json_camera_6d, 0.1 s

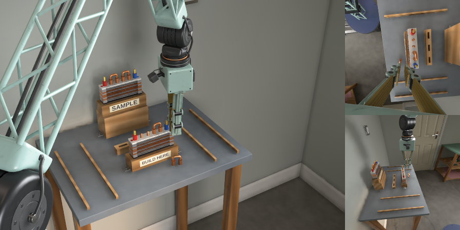R 8 40 1525, 0 84 54, -28 -51 81, 15. Base. Camera 1795, -1 -85 -53
{"arm": {"position": [0.008, 0.040, 1.525], "rotation": [-0.961, 0.151, -0.232, -0.277, -0.514, 0.812], "gripper": 0.015}, "base": [0.000, 0.000, 0.000]}

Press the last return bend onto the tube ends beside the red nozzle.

{"arm": {"position": [0.014, 0.085, 1.539], "rotation": [-0.984, 0.103, -0.142, -0.175, -0.524, 0.833], "gripper": 0.015}, "base": [0.000, 0.000, 0.000]}
